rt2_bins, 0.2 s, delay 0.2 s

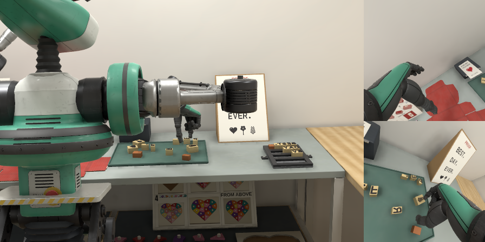R 469 -351 71, -3 -2 -100, 84 -54 -1, 31, tips 15 15 124, 15 79 126, 6 43 74, -10 40 66, -22 39 60. L 587 50 401, 0 0 -100, -100 0 0, 96, tips 15 12 123, 21 -106 124, 4 -106 125, -13 -107 122, -28 -104 102. Base. Camera -1196 -367 551, 97 2 -25, 1 -100 -4

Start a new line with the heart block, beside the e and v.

0 137 171 128 129 127 89 171 128 128 128 128 128 128 128 128 128 128 128 128 128 128 128 128 128 128 128 128 128 0 128 128 128 128 128 128 128 128 128 128 128 128 128 128 128 128 128 128
